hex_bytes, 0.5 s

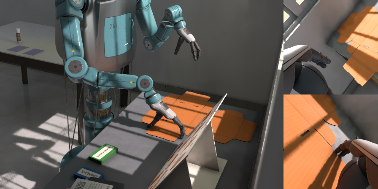R 134 763 1273, -4 100 -8, 89 0 -45, 96, tips 15 -28 113, 21 121 113, 4 124 112. L 252 575 1721, 0 100 0, -80 0 59, 96, tips 15 12 123, 21 -106 124, 4 -106 125. Base. Camera 763, 2 42 91, 100 -5 0

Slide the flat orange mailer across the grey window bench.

7F97F57B78008008000007FB8848368067AA82B8017C3824800800800800800800000800800800800800800800800800800800800
